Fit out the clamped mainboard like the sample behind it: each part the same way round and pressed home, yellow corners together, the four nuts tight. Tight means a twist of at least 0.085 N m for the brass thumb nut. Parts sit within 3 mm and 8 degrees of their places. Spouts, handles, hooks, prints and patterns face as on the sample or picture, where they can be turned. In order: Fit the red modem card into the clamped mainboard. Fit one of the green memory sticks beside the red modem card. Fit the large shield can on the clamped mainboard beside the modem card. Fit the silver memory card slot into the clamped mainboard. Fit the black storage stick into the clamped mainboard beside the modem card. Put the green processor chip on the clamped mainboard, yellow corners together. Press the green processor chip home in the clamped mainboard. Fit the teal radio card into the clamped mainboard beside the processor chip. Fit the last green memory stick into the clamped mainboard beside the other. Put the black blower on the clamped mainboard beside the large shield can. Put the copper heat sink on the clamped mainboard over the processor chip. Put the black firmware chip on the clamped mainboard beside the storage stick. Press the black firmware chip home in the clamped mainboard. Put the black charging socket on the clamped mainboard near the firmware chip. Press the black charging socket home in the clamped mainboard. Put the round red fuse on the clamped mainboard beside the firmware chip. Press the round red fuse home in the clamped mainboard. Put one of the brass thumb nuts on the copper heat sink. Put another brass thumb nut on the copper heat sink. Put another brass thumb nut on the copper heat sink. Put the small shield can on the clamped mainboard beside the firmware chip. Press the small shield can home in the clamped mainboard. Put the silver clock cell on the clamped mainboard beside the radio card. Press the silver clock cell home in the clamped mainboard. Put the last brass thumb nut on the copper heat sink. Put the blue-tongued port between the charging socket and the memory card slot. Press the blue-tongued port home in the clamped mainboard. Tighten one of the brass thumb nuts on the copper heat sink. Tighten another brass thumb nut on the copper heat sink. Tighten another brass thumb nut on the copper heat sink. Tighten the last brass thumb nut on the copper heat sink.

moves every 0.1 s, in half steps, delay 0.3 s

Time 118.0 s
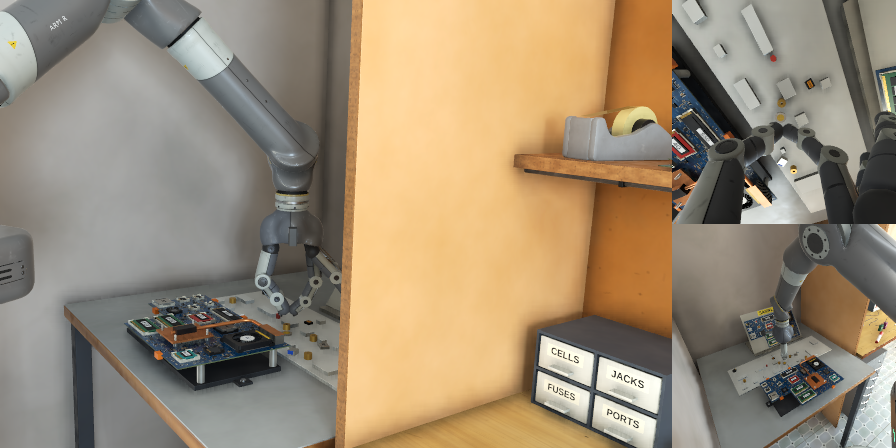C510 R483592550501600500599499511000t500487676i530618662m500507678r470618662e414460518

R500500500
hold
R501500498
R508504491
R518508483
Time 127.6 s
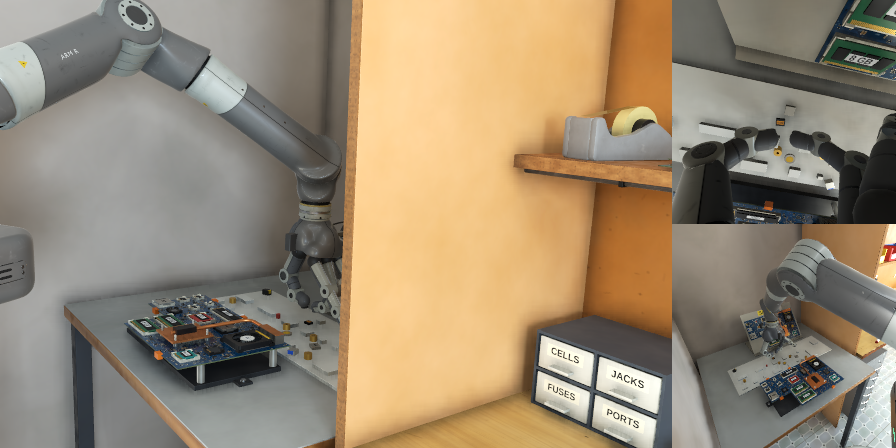C510 R491600564498600502570503429013t500481658i530625657m500517660r470625657e415480530

hold
hold
R500512500
R499524502
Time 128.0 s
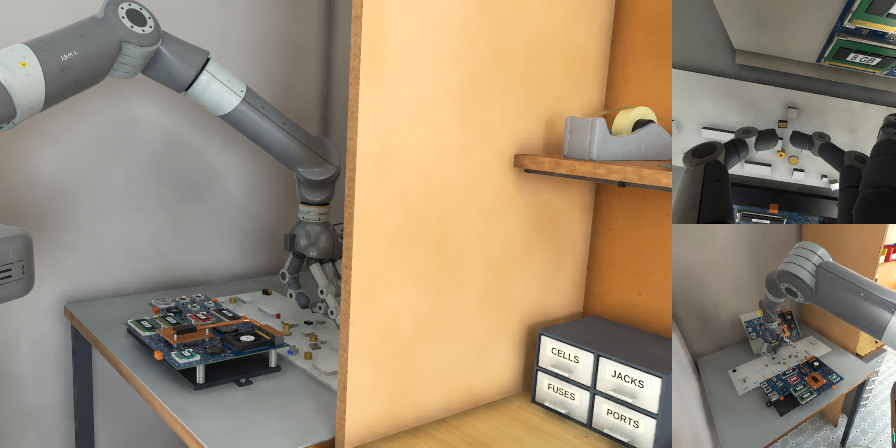C510 R491600565498600502568503427013t500481658i530625657m500517660r470625657e415481530

R501528503
R502524501
R500516500
R498510499
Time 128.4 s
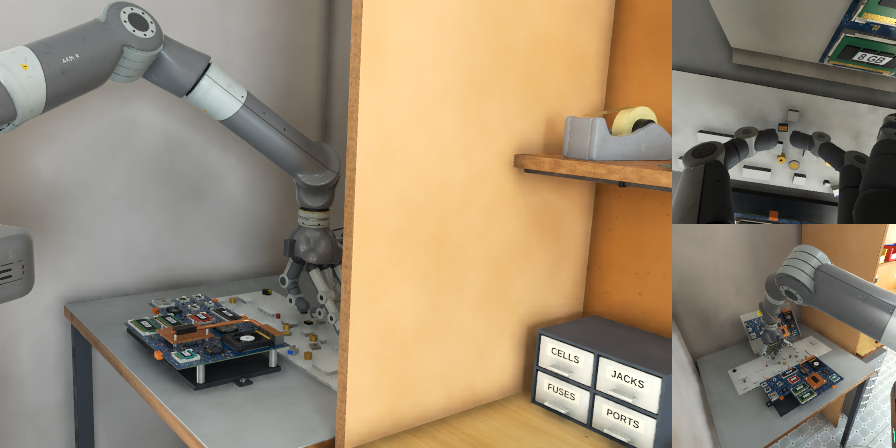C510 R491604566498600502568503427013t500481658i530625657m500517660r470625657e416482531

hold
R500502500
hold
hold
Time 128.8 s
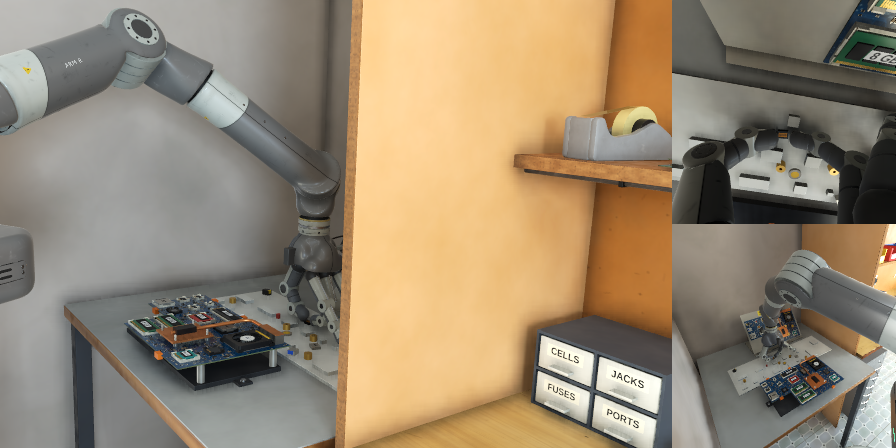C510 R491607565498600502568503427013t500481658i530625657m500517660r470625657e416484531

Rt500505500m500496500
Rm500495500
Rt500505500
Rt500504500m500495500
Rt500500499i500499501m500499499r500499501
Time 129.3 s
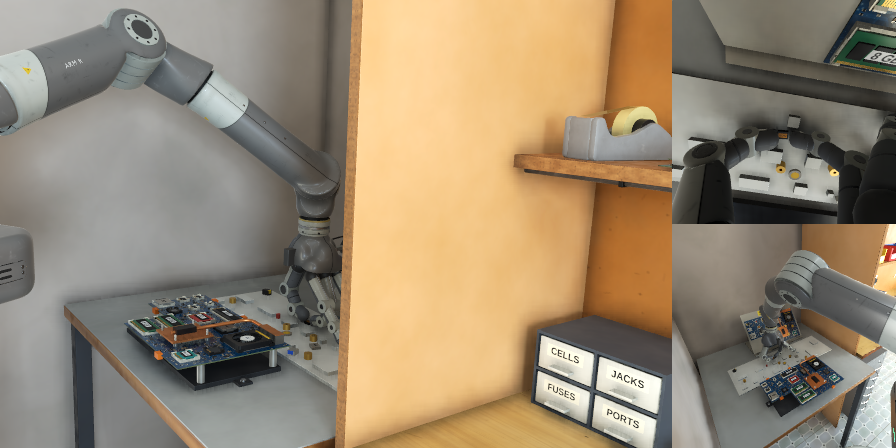C510 R491607566498600502568503427010t500482658i530625657m500516660r470625657e416485531

Ri500498502r500498502
Ri500497502r500497502
Ri500497502r500497502
Rt500501499
Ri500496503m500499500r500496503
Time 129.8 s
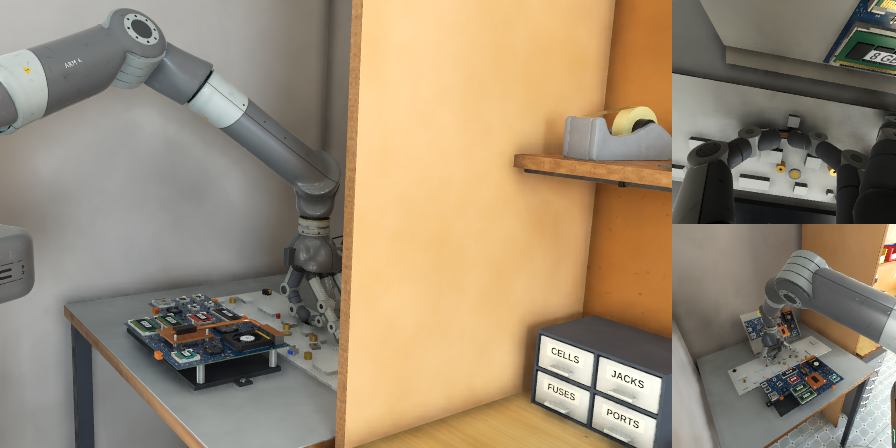C510 R491607566498600502568503427007t500484658i530624658m500514660r470624658e416485531

hold
R500498500
R498484499500494500500
R496470500501480498500i500498502
